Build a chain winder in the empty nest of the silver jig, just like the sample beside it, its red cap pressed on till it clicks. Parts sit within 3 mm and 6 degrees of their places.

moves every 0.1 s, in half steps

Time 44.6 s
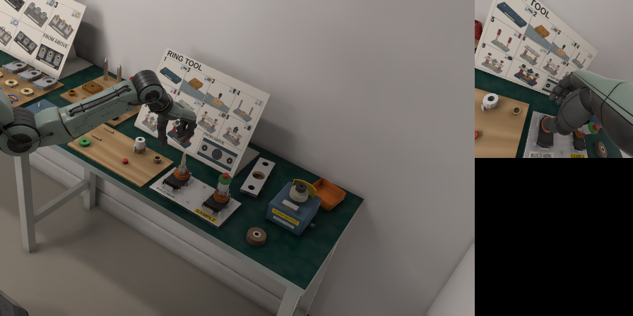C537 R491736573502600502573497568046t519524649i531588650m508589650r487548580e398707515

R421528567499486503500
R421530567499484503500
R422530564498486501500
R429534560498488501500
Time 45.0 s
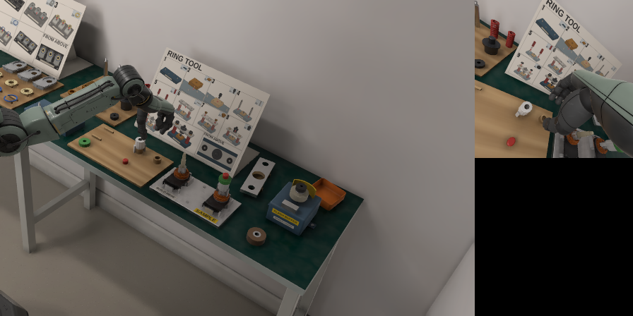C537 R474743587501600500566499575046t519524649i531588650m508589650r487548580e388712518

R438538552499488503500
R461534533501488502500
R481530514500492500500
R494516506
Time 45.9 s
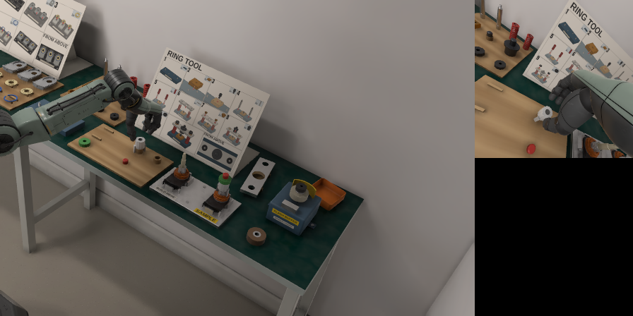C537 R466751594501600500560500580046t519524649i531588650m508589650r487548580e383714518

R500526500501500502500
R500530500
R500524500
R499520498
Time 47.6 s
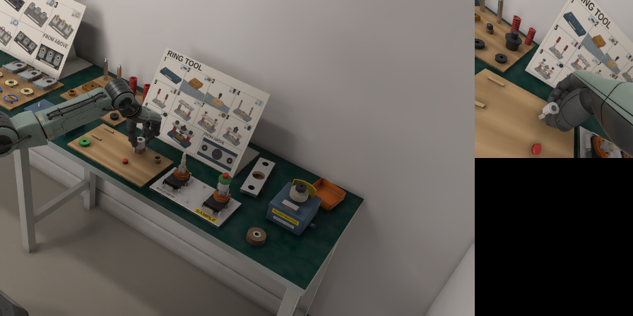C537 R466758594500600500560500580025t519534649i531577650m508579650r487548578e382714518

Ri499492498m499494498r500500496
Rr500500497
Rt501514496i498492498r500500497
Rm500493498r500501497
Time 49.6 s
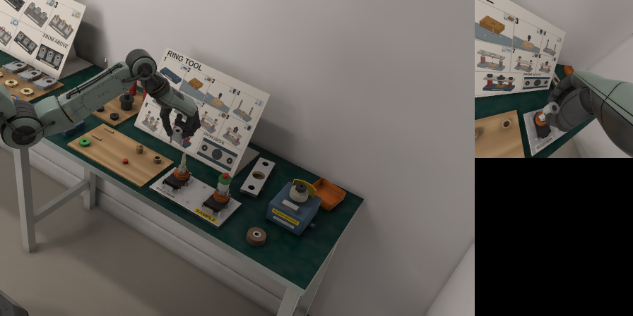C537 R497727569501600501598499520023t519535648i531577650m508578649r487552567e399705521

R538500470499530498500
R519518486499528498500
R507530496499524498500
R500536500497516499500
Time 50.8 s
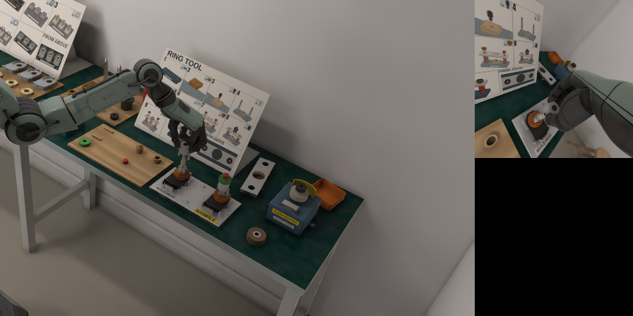C537 R503735565502600500600498492023t519535648i531577650m508578649r487552567e399704522

R501508502500502500500
R500510500
R500510500
R500510500
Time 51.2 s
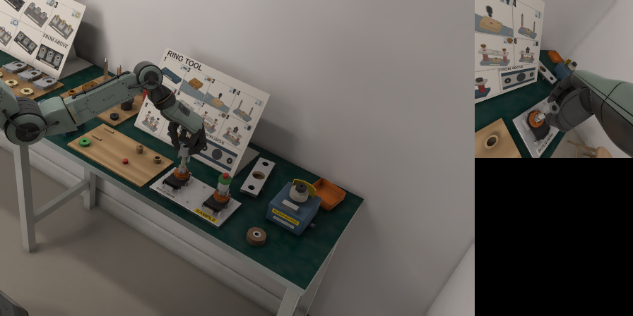C537 R503737565502600500600498492023t519535648i531577650m508578649r487552567e399704522

R500510500
R500512500
R500510500
R500510500
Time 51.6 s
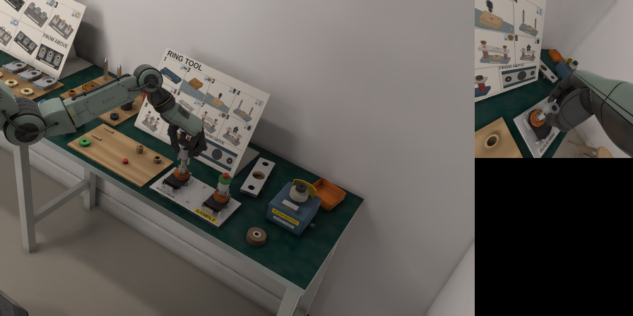C537 R503740565502600500600498492023t519535648i531577650m508578649r487552567e399705522

R500510500
R500510500
R500508500
R499510498
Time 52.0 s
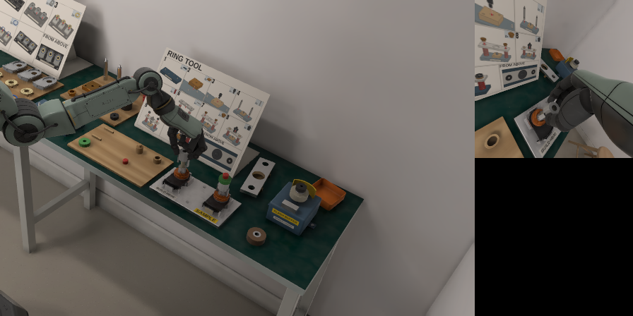C537 R503742565502600500600498492023t519535648i531577650m508578649r487552567e398705522

R499510498
R500510500
R500510500
R500510500
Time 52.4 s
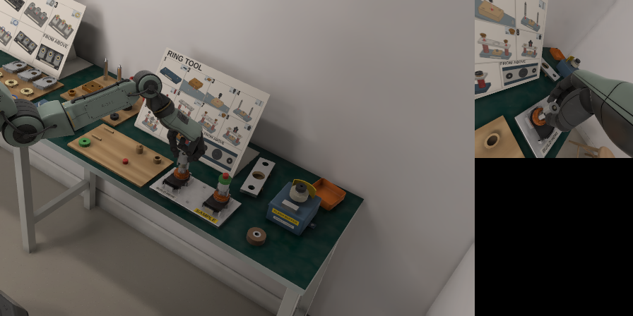C537 R503744565502600500600498492023t519535648i531577650m508578649r487552567e398705522

R500510500
R500510500
R498510501
R498510501
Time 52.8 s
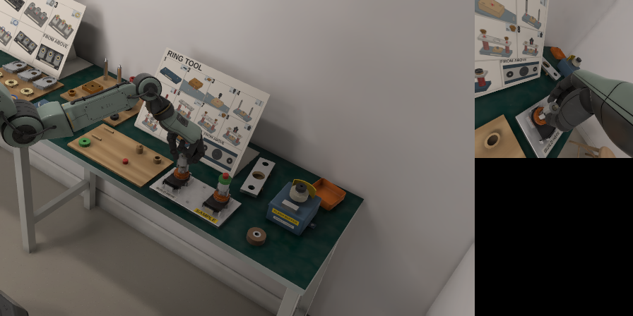C537 R503747565502600500600498492023t519535648i531577650m508578649r487552567e397706521

R500512500
R500512500t503519495
R500510500
R500508500t502510498i499495499m500496499
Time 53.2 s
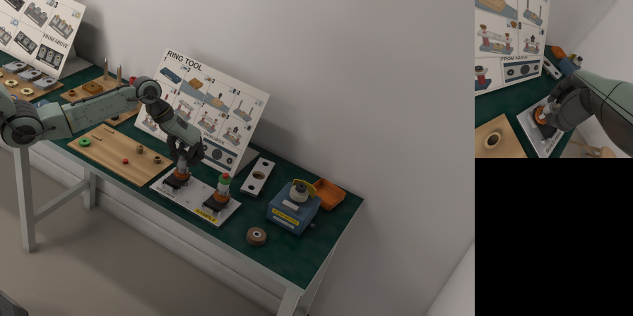C537 R503749565502600500600498492023t519535648i531577650m508579649r487552567e397706521

Rt499500500i500499500m500499500
Rt500499500i500501500m500501500
hold
Rt500500499i500501500m500501500
Rt500499500i500501500m500501500
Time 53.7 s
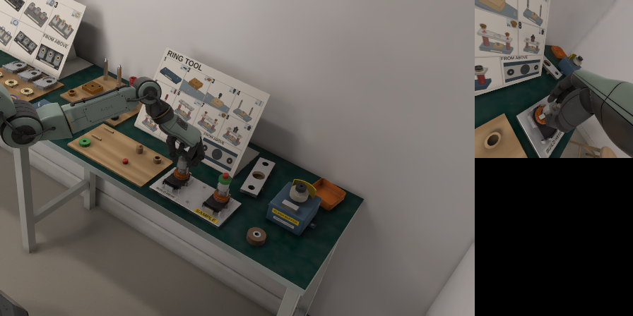C537 R503749565502600500600498492027t518533648i532578650m508580650r487552567e397706521

Rt500495500i500505500m500505500r500500501
Rt501491500i499510500m500509500r500498505
Rt501493500i499508500m500507500r500496508
Rt501497500i499504500m500503500r500497508
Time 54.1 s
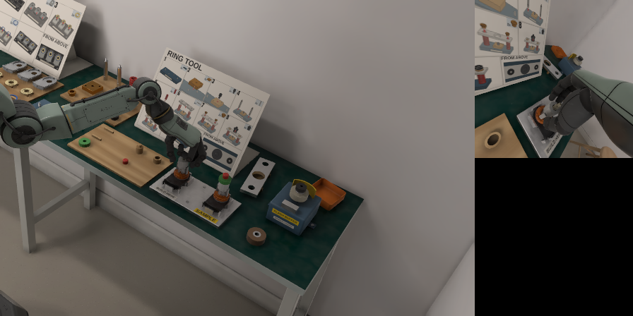C537 R503749565502600500600498492043t519525648i531587650m508588650r487549573e397706521

Rm500499500r500499507
Rr500500505
hold
hold
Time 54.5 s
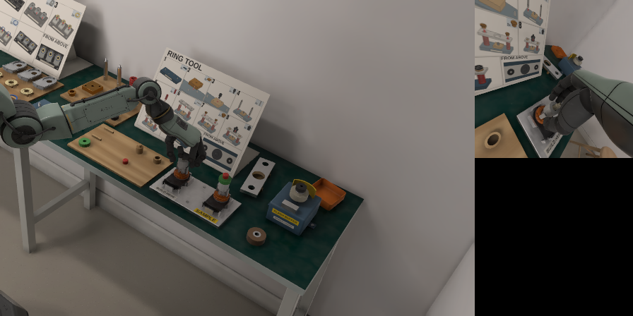C537 R503749565502600500600498492042t519526649i530587650m508587650r487549579e397706521

R500480500
R500460500t500498500i500502500m500502500
R500444500t500496500i500503500m500504500
R498440501500498500500i500503500
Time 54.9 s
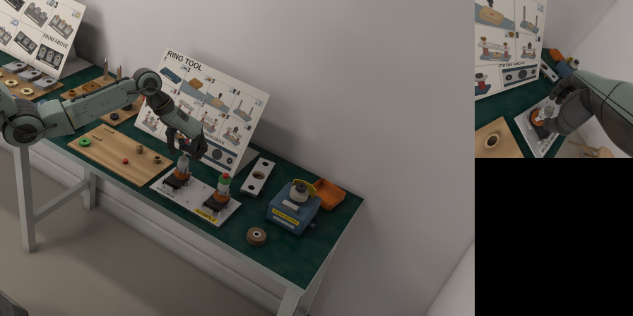C537 R503740565502600500600498492047t519524649i530589650m508589650r487549579e398705522

R492448502
R481464507
R458480516499498503500
R436492525
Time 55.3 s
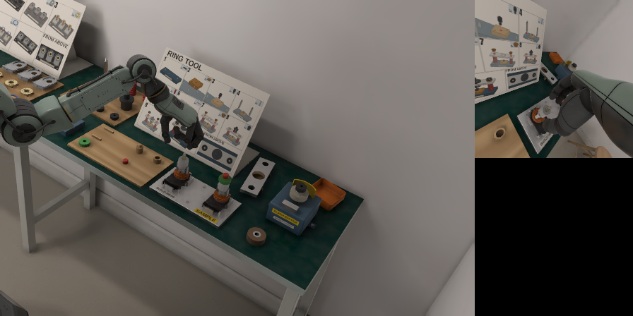C537 R496733567502600500600498493049t519522649i531590650m508591650r487549579e397706523

R416504532498498501500
R406514534500498500500
R402520536501498502500
R404524535499498503500
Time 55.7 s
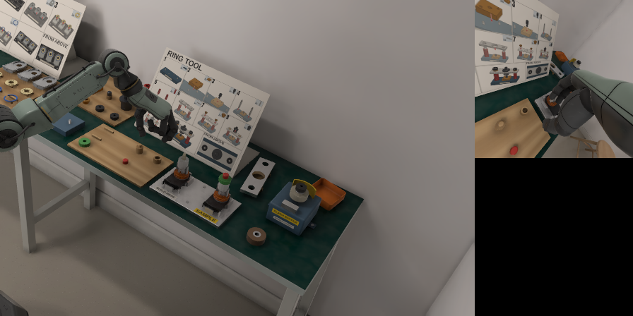C537 R475736575502600500600498495049t519522649i531590650m508591650r487549579e384712522

R405526537499496503500
R405528537
R405528537
R406528534499498503500
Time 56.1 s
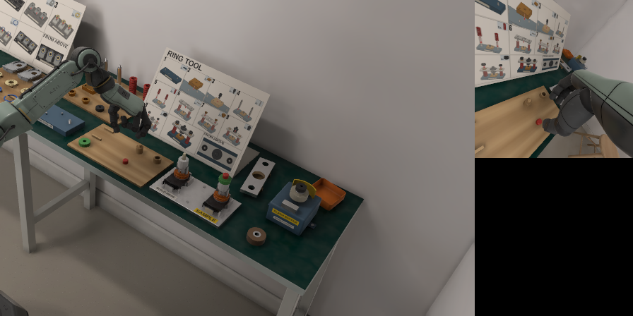C537 R455742582502600500600498496049t519522649i531590650m508591650r487549579e372717520

R406528534
R407530535501498502500
R409532534501496502500
R410536533
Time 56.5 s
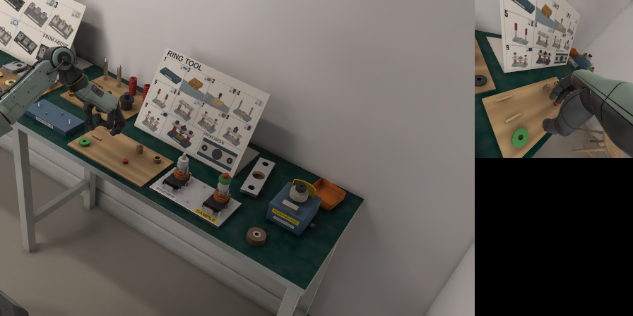C537 R434748589501600500600499499049t519522649i531590650m508591650r487549579e362720516

R418540531
R432542527499498503500
R457538517
R479528508
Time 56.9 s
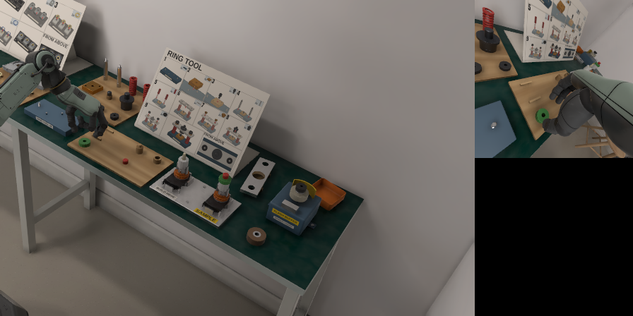C537 R421757594501600499600499499050t519522649i531590650m508591650r487549579e357721514

R494518501
hold
R500500500
hold
hold
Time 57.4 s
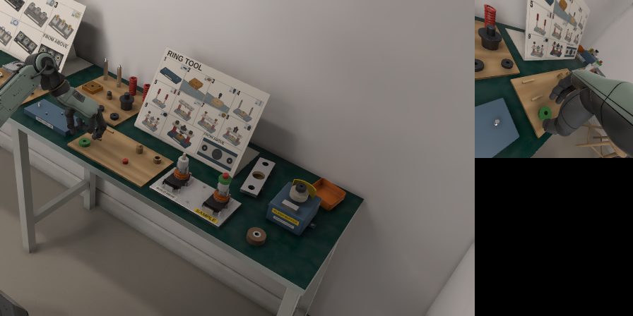C537 R421758594500600500600500500050t519522649i531590650m508591650r487549579e356721514

hold
R502514499
R501528497
R499534498
R500530500502500499500
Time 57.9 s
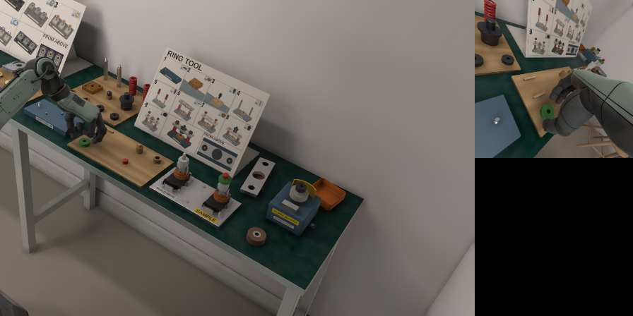C537 R421763594500600499600500500050t519522649i531590650m508591650r487549579e356721513

R500524500
R499516498
hold
R500502500
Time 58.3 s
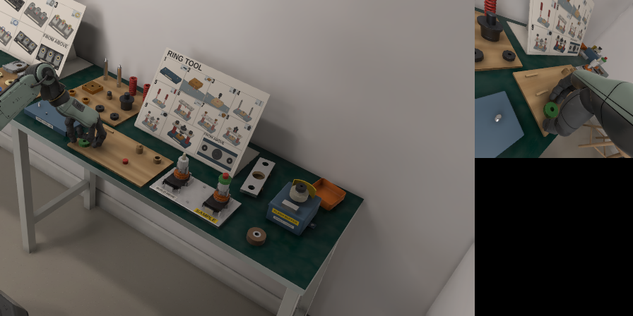C537 R421767594500600500600500500049t519522648i531590650m508591650r487549579e356721512

hold
Rt500504500i500496500m500497500
Rt500507500i500493500m500493500
Rt500511500i500490500m500490500
R500502500500500500500t500512500i500489500m500489500
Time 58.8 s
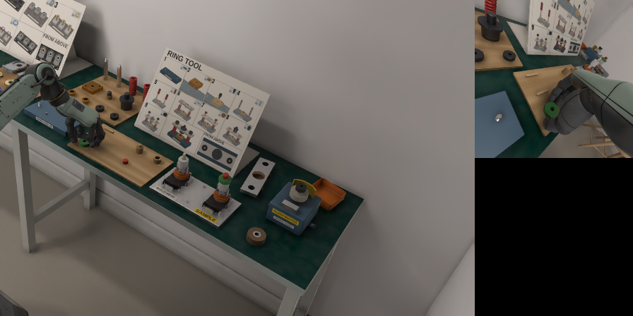C537 R421767594500600500600500500037t519527649i531582650m508583650r487549579e356721512

Rt500511500i500495500m500495500
Rt501500500i500499500
Rt501505498i500498499m500499499
Rt501510497i499495498m500496498r500500497
Rt501514497i499494498m500495498
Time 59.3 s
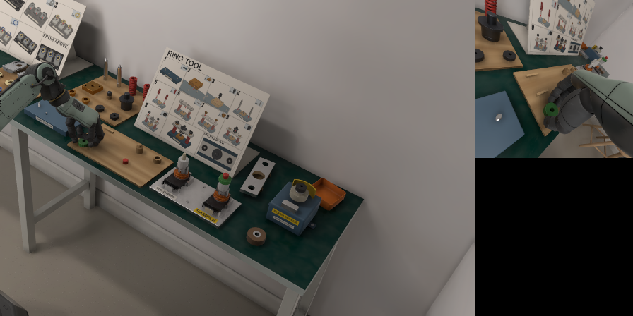C537 R421767594500600501600500500032t519528649i531579650m508580650r487549579e356721512

Rr500500496
R502502499r500500497
Ri499494499m500495499r500500497
Rr500500497
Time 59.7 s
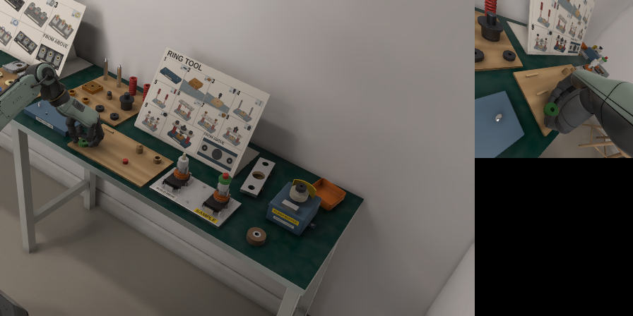C537 R421767594500600501600500500031t519530649i530579650m508580649r487549574e356721512

Rr500501497
hold
R503494498m500495498r500501497
R508478498
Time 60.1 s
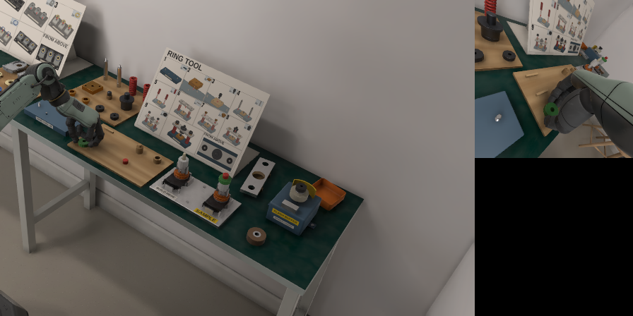C537 R421766594500600500600500500031t519530649i530579650m508580650r487550571e356721512

R524462493r500501497
R548452483
R571450474
R586452469r500501499
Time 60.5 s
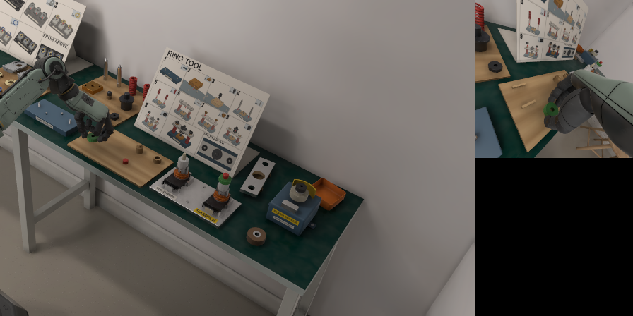C537 R431757591500600501600500500031t519530649i530579650m508580650r487551568e359721514

R596456465500498500500
R598460464
R598462464
R597464462
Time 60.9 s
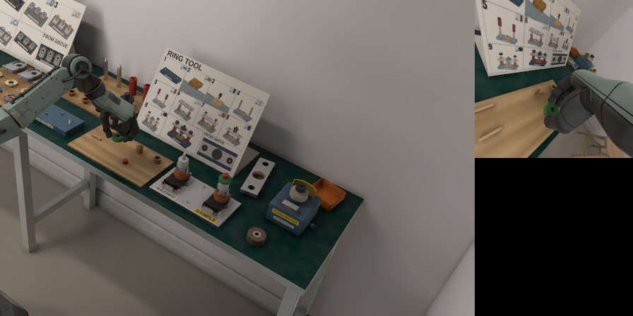C537 R452748583499600501600501501031t519530649i530579650m508580650r487552567e368718517

R598464464
R598466464
R598466464
R598466464
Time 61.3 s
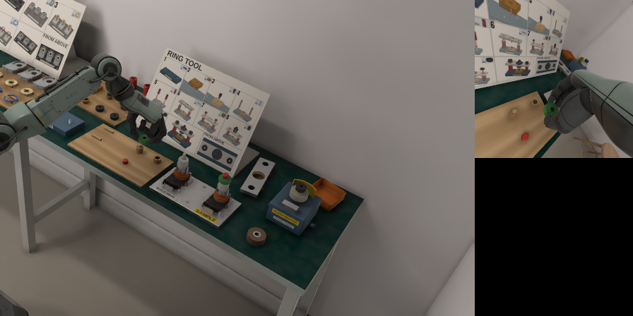C537 R474740575499600500600501501031t519530649i530579650m508580650r487552567e381714520

R599468463
R599472463501498497500
R591480466
R577492469
